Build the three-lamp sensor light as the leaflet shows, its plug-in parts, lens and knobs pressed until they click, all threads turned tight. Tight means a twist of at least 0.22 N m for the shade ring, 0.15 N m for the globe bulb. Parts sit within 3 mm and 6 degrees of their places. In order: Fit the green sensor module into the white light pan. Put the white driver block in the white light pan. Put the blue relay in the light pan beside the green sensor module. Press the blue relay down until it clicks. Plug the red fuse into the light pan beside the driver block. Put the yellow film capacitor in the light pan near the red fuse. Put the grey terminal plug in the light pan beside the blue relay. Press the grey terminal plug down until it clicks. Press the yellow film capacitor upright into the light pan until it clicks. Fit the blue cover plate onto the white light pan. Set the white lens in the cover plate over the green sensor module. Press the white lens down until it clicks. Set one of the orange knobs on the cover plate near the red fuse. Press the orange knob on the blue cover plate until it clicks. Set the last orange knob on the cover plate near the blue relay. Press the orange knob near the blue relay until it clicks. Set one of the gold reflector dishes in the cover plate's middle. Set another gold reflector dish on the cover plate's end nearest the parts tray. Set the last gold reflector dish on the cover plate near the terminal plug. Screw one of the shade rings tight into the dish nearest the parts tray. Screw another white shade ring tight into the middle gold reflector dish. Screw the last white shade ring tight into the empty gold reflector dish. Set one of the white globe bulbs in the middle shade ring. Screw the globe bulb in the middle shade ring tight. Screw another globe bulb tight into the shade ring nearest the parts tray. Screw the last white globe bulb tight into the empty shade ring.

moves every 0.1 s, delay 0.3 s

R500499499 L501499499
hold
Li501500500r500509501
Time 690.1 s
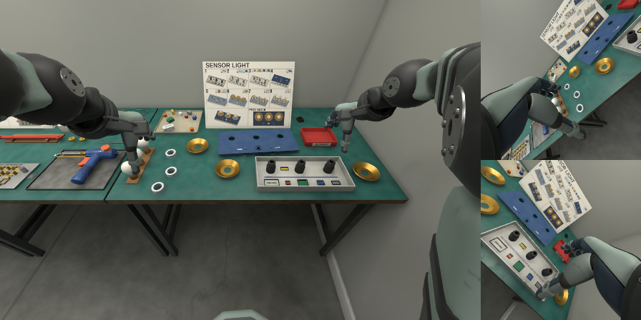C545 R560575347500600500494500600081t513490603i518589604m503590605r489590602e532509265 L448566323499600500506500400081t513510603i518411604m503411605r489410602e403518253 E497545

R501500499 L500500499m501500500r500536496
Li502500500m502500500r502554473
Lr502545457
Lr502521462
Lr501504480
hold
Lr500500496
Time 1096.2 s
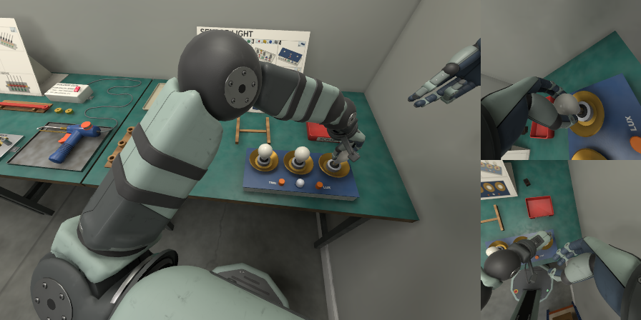C554 R578552323433572482563568538015t512525604i520553605m505553605r492534556e570509249 L572611337500600500408500460037t513487604i520437605m505438605r491464547e492529300 E522554

hold
hold
Lt502487499
Lt503481497i499509498m500508498r500500501
Lt504463488i498518495m499517494r501500502e496506510
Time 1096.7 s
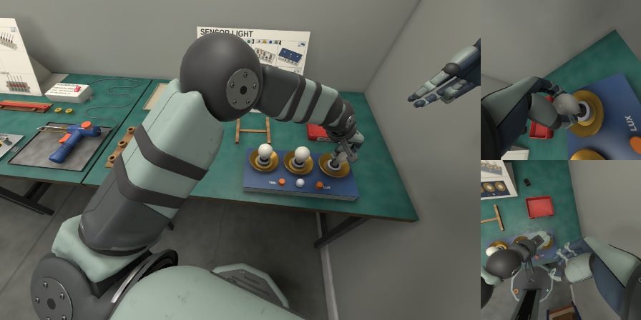C554 R578552324433572482563568538015t512525604i520553605m505553605r492534556e570509249 L573612337501600500408501460037t513487604i520438605m505438605r491464547e492530300 E522554

Lt507448471i497528489m499527488e491510518
Lt508445466i497530487m499529485r501500500e489513521
Lt508445465i496532486m500530485r500500499e490515521
Le491517520
Le492519519
L499502500t506447469i495529489m499528487e493521518
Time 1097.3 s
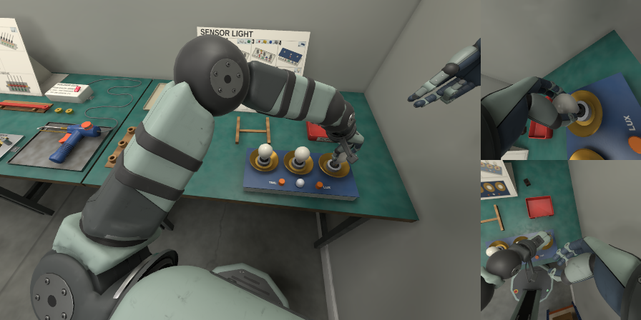C554 R578552324433572482563568538015t512525604i520553605m505553605r492534556e570509249 L573612337501600500408501461033t514485604i519439605m502439605r492464548e489532306 E522554

L498501500t501473492i497513497m499513496e496516513
Lt501500500i498499500m499500500e498509506
L499500500t500501500i498499500m499500500
L498499500i499499500
L499499501t500499500m500500499
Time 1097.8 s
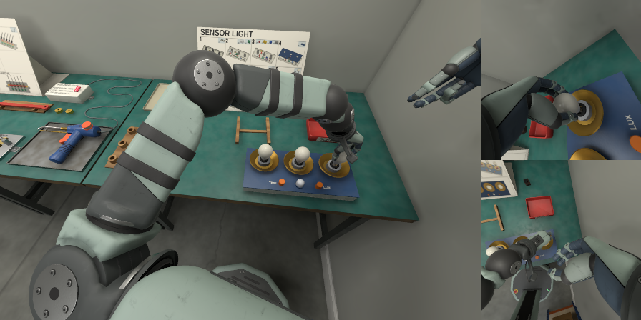C554 R578552324433572482563568538015t512525604i520553605m505553605r492534556e570509249 L573612337501600500408501461034t514486605i523439605m505438605r492464547e485540314 E522554

L501499502500500501500t500500499i499498500m500498500
L503498502t500503499i499494500m500494500r500500501
L503498502t498506499i499490500m500491500r500501504
L502498509t497504500i499493500m500493500r500502505
L501499517t497500500i499497500m500497500r500502506
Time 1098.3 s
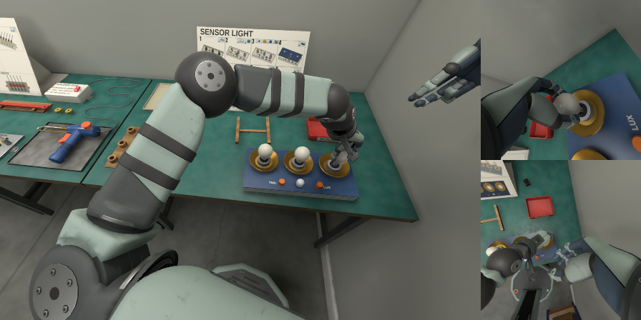C554 R578551324433572482563568538015t512525604i520553605m505553605r492534556e570509249 L573612337499600500408499461041t515490605i521436605m505436605r492464547e485541314 E522554

L506499520t497496500i500501500m500501500
L513500517t497494500i500502500r500500503
L519500507t499494500
L522499498
L518500488t502497500
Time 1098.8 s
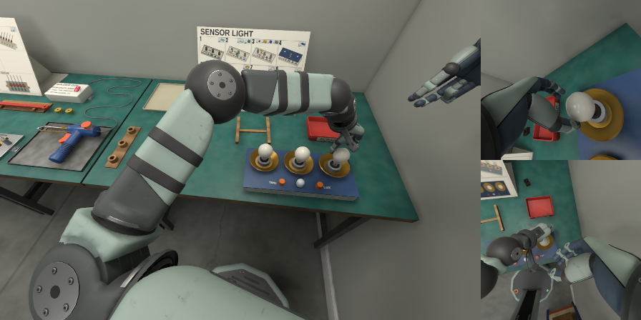C554 R578551324433572482563568538015t512525604i520553605m505553605r492534556e570509249 L576611344499600500408499461054t511496604i520429605m505429605r492466554e488543313 E522554

L512500481t503499501
L503500476t505501501
L493501474t507504501
L482502480t507507501
L475502489t504510500
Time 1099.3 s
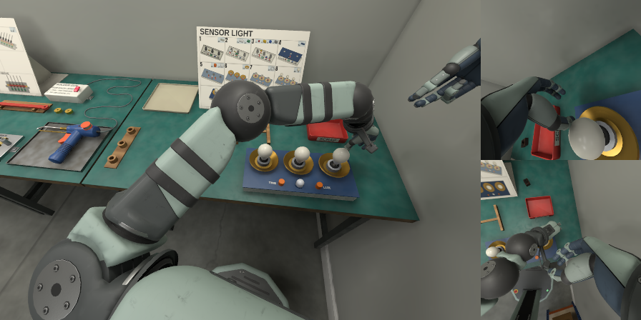C554 R578552323433572482562568538015t512525604i520553605m505553605r492534556e570509248 L585611341500600500408500461043t508486604i520430605m505430605r492466555e497547308 E522554

L473501501t500510500
L475501512t496510500e480499514
L483501520t493507500
L493500523t492502500
L504499521t492497499
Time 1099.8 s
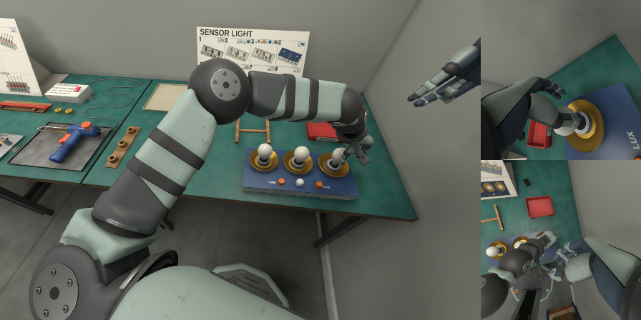C554 R578551324433572482563568538015t512525604i520553605m505553605r492534556e570509249 L577612336499600500408500461049t520492605i520430605m505430605r492466555e490541312 E522554

L513500516t495495499
L519500507t497495500
L521500498t499496500
L517499489t502497500
L512499481t504497501
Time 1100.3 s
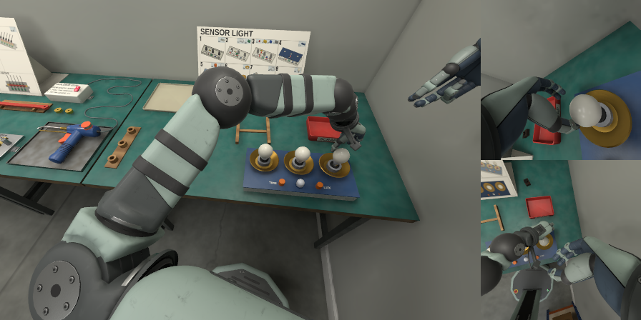C554 R578552323433572482563568538015t512525604i520553605m505553605r492534556e570509249 L578612346499600500408499461052t510495604i520430605m505430605r492466555e490545313 E522554

L503500476t506499501
L493502474t508502501
L482503480t509506501
L474503489t506510500
L473501501t501511500
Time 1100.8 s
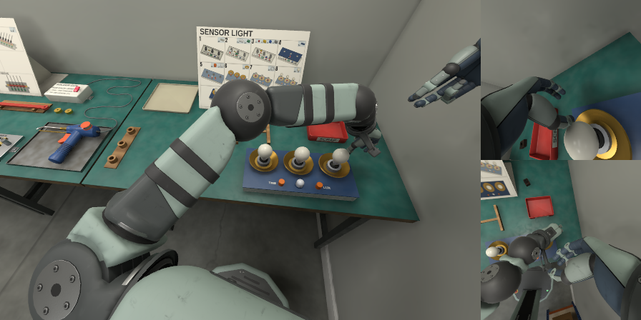C554 R578552323433572482562568538015t512525604i520553605m505553605r492534556e569509248 L585611339500600500408500461040t508483604i520430605m505430605r492466555e497547307 E522554

L475501512t497510500
L483500519t493508500
L493500523t492503500
L504499521t492498500
L513500517t494495500
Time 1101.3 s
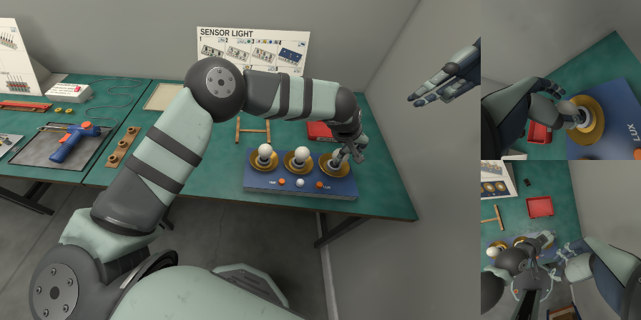C554 R578551324433572482563568538015t512525604i520553605m505553605r492534556e570509249 L575613338499600500408499461053t520496604i520430605m505430605r492466555e488542313 E522554

L518499508t497494500
L521500498t499494500
L518500489t502496500
L513500481t504496500
L502500476t506499500
